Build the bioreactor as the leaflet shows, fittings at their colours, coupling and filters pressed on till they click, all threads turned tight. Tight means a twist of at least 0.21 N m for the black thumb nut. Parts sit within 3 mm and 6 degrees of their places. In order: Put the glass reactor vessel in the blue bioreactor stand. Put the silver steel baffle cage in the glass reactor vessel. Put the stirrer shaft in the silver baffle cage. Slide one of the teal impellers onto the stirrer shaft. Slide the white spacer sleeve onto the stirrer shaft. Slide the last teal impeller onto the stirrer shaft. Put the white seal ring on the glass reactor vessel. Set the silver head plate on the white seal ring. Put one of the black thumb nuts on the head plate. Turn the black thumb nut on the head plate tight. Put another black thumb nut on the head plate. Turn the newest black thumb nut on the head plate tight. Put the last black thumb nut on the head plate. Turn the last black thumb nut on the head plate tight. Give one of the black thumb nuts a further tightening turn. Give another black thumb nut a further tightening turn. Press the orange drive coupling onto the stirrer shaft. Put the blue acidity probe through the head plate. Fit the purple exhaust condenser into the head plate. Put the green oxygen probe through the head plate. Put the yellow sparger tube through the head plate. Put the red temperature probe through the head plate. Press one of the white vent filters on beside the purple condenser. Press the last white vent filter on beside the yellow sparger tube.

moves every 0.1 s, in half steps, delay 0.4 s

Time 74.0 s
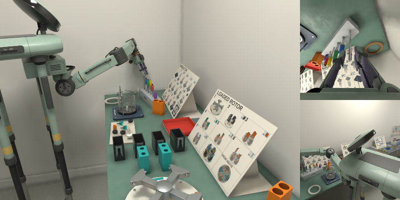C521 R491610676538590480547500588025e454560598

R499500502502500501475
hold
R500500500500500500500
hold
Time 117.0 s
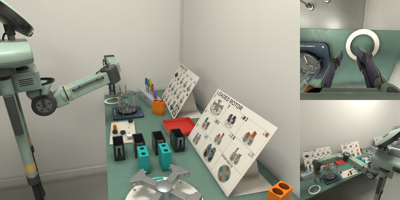C521 R432635639500600499479501598040e448576551

hold
R500518497
R500538494
R501558493502500501500
R501566493
R501558496
R500540500
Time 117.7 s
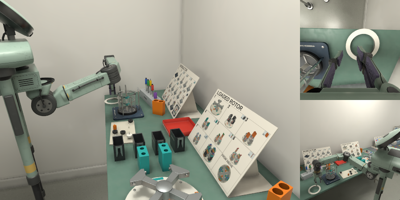C521 R432636639500600500479500598040e448577550

R500520500
hold
hold
R500500500
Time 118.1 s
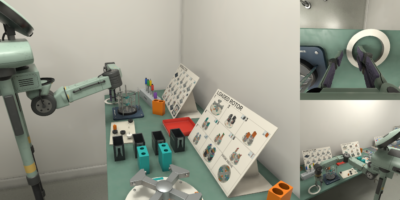C521 R432648638500600500479500598040e450583549

R500500500500500500474
hold
hold
hold
hold
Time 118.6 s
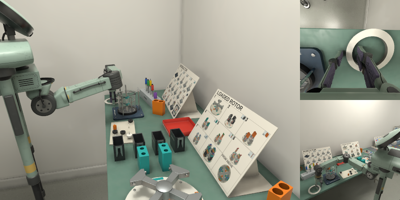C521 R432651638500600500479500598040e450584549

hold
hold
hold
R500500500500500500490
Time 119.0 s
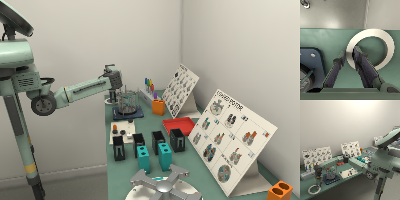C521 R432651638500600500479500598022e450584549

hold
hold
hold
hold
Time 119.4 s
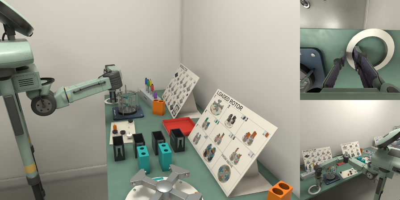C521 R432651638500600500479500598021e450584549

hold
R500476500
R500450500
R500426500
R503414497
R510404485
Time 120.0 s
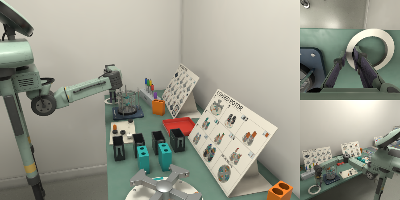C521 R432651638500600500479500598021e450584549

R517400470
R528396455
R535398443
R541404433
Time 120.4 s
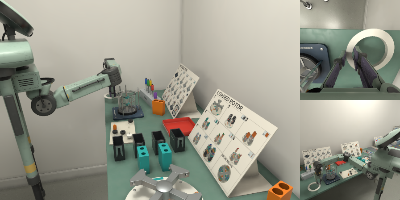C521 R432637638500600501479499598021e449577548

R545414425
R550430416
R556444406
R558462400
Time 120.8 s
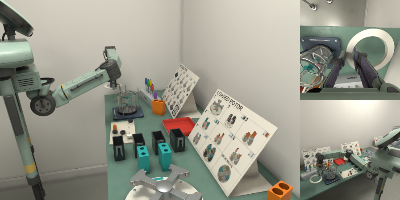C521 R438616629500600501479499598021e450567540

R560474399
R561484397
R557490404
R545494425
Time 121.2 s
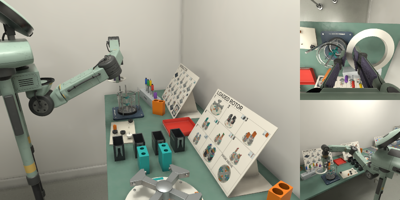C521 R448600611500600501479499598021e453560523

R531498448
R515500476
hold
hold
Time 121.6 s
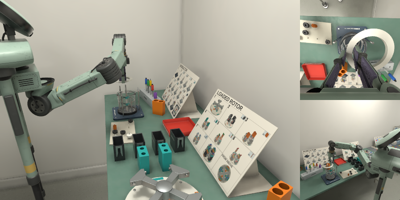C521 R460596591500600501479499598021e455561504

hold
hold
hold
R500500500
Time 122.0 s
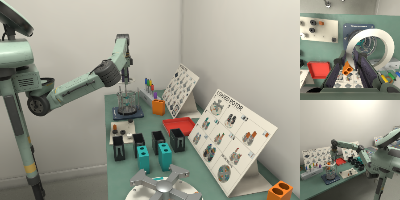C521 R464595584500600500479500598021e454562498

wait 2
R500518500498500499500
R500540500496500499500
R503562500493500499500
R503570500493500499500e507520501
R501562498494498500500
R501542498496500499500
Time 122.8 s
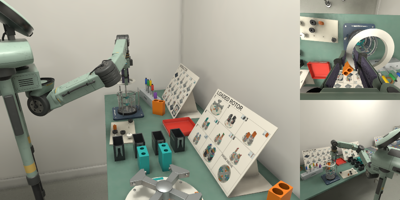C521 R464598584500600499479501598021e455562498

R500526500
R499514502500500500500
R500506503
R499504504
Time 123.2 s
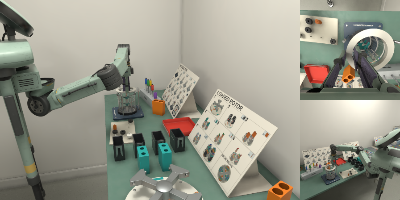C521 R465611583500600494479506598021e456566498

R500506503503500500500
R500510500507500501500
R500510497509500502500
R500510497509500502500
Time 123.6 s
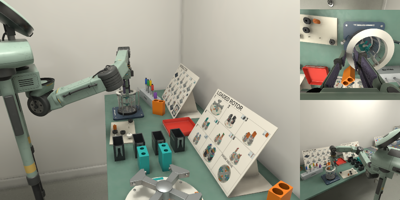C521 R465614584501600494479506598021e457568499

hold
hold
hold
R500502500500500500512
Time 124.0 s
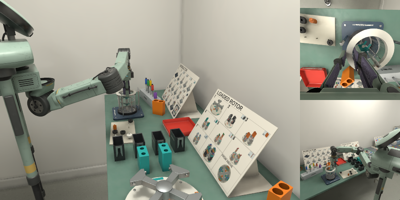C521 R465616584500600498479502598021e457570496

hold
hold
hold
hold
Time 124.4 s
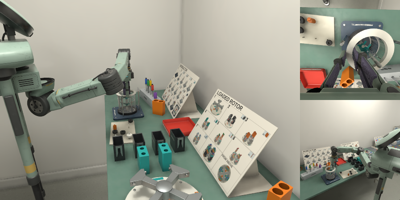C521 R465616584500600500479500598021e457571495

hold
R500476500
R500450500
R498428499
R499420502500498500500
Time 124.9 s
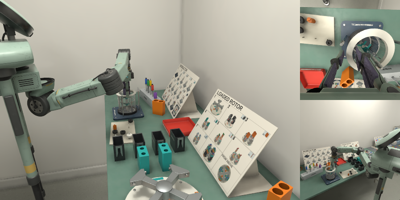C521 R465617584500600500479500598033e457571495

R498422509500492500500
R493434520500480500500
R482460545500456500500
R474486567500436500500
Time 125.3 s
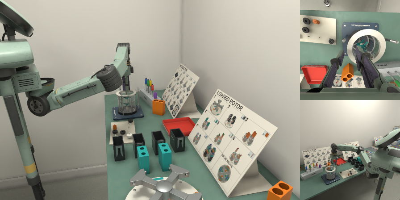C521 R465606584500600500479500598033e456567496

R477504564498438499500
R481508550498450499500
R489504525500474500500
hold
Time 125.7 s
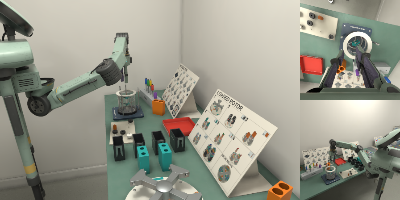C521 R462594590499600500458500591033e455561503

hold
hold
B501499498
B504496492
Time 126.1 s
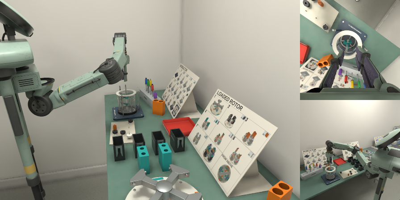C521 R459595599500600499433500574033e455563514

B508491484
B512485475
B516480466
B519475458
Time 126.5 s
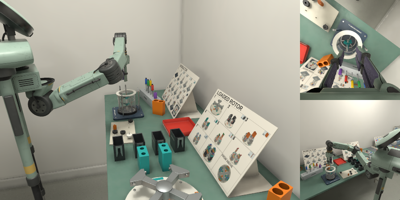C521 R459595598500600500433500574033e455564514

B522472451
B525468445
B528463438
B530459432
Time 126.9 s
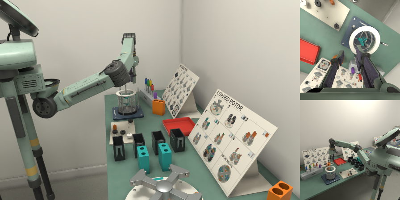C521 R477595584500600500440500580033e464563502

B532457429
B533456425
B534454422
B534453421
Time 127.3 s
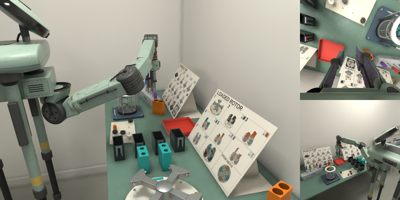C521 R509595549500600500454500589033e482563473

B534453422
B535452420
B534454423
B533456425
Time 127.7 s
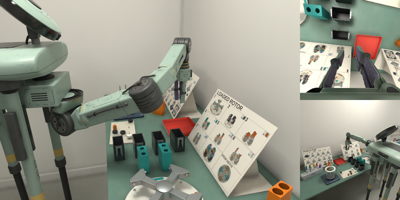C521 R541595496499600500474500597033e498564428

B531458429
B529461434
B527464439
B525467445
